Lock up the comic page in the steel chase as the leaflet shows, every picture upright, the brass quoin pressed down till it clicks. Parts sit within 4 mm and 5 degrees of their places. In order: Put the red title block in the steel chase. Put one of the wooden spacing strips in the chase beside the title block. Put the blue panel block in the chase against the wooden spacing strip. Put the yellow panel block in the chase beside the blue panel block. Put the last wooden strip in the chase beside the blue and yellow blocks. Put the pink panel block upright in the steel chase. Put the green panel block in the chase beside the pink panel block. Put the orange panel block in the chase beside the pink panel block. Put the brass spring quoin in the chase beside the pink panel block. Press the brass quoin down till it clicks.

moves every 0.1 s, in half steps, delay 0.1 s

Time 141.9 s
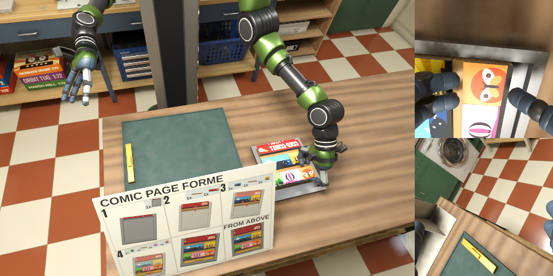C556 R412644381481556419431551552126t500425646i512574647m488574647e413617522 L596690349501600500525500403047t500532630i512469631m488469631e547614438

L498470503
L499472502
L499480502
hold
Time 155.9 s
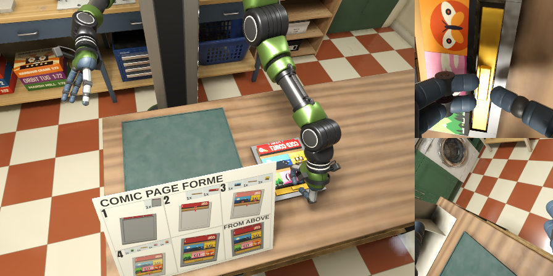C556 R412644381481556419431551552126t500425646i512574647m488574647e413616522 L585690336498599510525510404009t500514629i512488631m488487630e548604421

Lt500495500i500505500m500505500
Lt500495500i500505500m500505500
Lt500496500m500505500
L498504503t500498498i500502499m500502499
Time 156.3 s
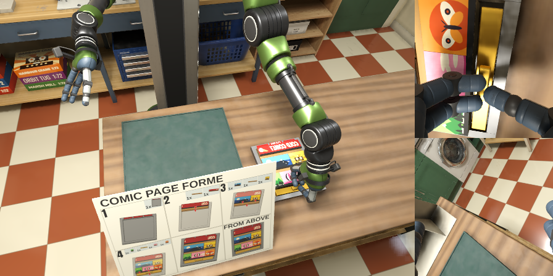C556 R412644381481556419431551552126t500425646i512574647m488574647e413616522 L585690336498599510525510404000t500508629i512494630m488493631e548604421

L499510502t500495497i500504498m500504498
L499514502t500491494i500507496m500506496
L499516502
L499516502t500496498i500503499m500503499
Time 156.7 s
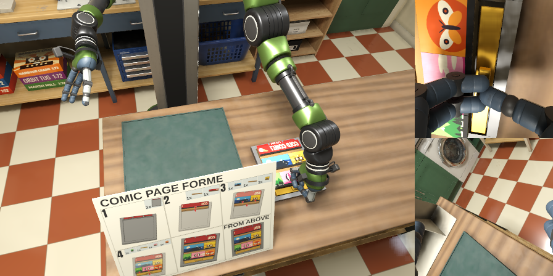C556 R412644381481556419431551552126t500425646i512574647m488574647e413616522 L585692336498599510525510404000t500504628i512497630m488496629e548603420

L500516504t500501502i500500501m500500501
L499520506t500499500i500503500m500502500
L499522506t500495498i500505498m500505498
Lt500495497i500506498
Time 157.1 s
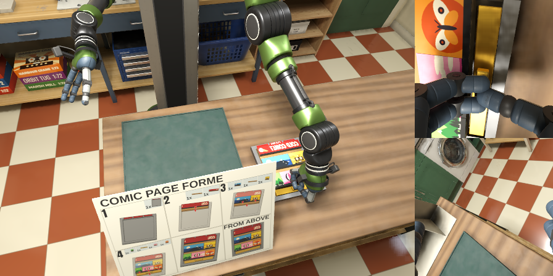C556 R412644382481556419432551552126t500425646i512574647m488574647e413616522 L585692335498600510525510404000t500502626i512497629m488496629e549601419

hold
L499512506i500506498
L499502506
L499490506
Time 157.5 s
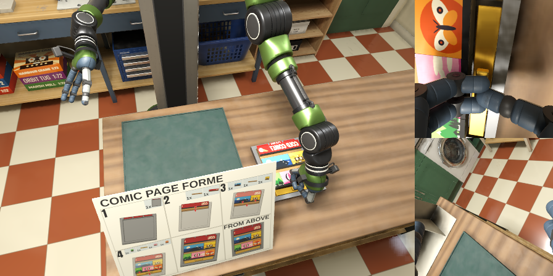C556 R412644382481556419432551552126t500425646i512574647m488574647e413617522 L585693335498600509525510404000t500502626i512497629m488496628e549601418

L499480506
L499478506i500505498
Lt500496498i500504498m500504498
hold
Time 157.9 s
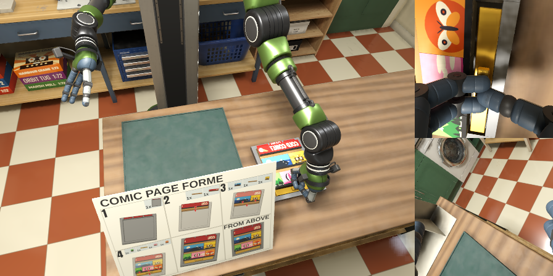C556 R412644381481556419431551552126t500425646i512574647m488574647e413617522 L585691335498599510525511404000t500503627i512497629m488497629e548604421

Lt500496498i500504498m500503498
Lt500496498m500503499
Li500503498
Lt500497499i500503499m500502499
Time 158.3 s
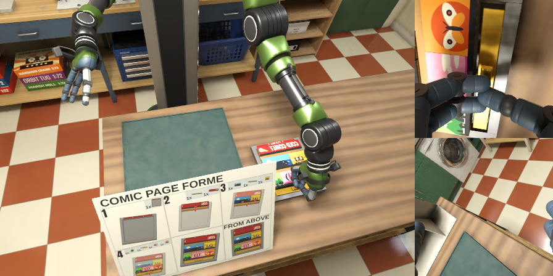C556 R412644381481556419431551552126t500425646i512574647m488574647e413617522 L585690336498599510525510404000t500503628i512497630m488497629e548604421

L499492502t500499499i500501499m500501499
L498474503t500509502i500491502m500491502
L501460505494500499500t500520503i500480503m500480503
L513452513473500491500t500529504i500476503m500475503
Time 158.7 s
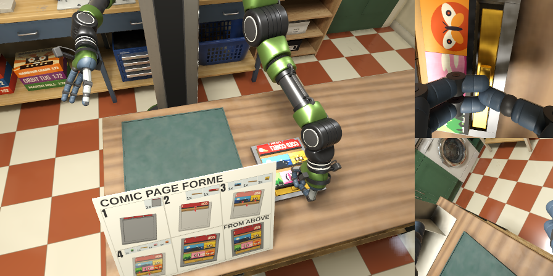C556 R412644381481556419431551552126t500425646i512574647m488574647e413616522 L585689336498599510525510404000t500505628i512495630m488495630e548604422

L526452523453500481500t500524502i500477502m500477502
L540442534435502479500i500485501
L553424544424506482500t500506500
L562410548423508492500i500496500
